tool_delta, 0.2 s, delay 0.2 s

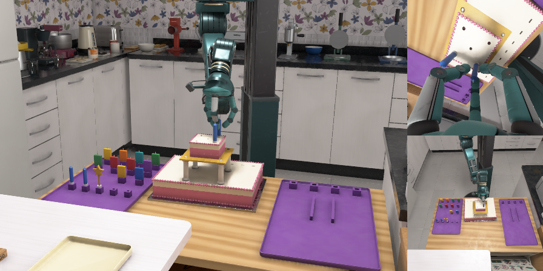R 52 419 1500, 2 100 -10, 30 8 95, 21, tips 0 -20 152, 16 9 151, -16 9 151. Base. Camera 653, 0 29 96, 100 -1 0

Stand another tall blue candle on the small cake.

R499498484500500500509t500496500i504503501m496503501 B500500500
